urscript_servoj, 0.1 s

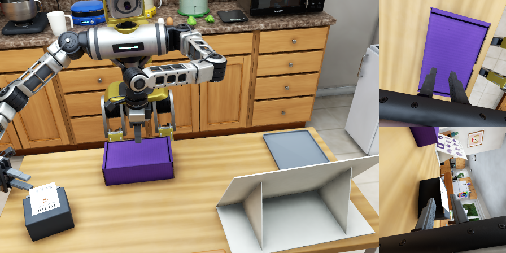R joints 42 52 -45 47 -24 75 -17, 550 -341 82, 46 88 -8, 1 9 100, 30. L joints 89 16 -81 85 -90 95 -22, 464 14 155, 0 -7 -100, -100 1 0, 26. Torso joints 389. Base. Camera 1408 75 840, -81 10 -57, 13 99 -3
servoj([0.7253, 0.9020, -0.7805, 0.8270, -0.4182, 1.3005, -0.2943]) # right
rq_move(185) # right
servoj([1.5515, 0.2820, -1.4113, 1.4795, -1.5752, 1.6557, -0.3822]) # left
rq_move(194) # left
set_torso([0.389])
set_base([0.000, 0.000, 0.0000])

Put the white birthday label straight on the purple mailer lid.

servoj([0.7396, 0.8901, -0.7912, 0.7988, -0.4236, 1.3118, -0.2653]) # right
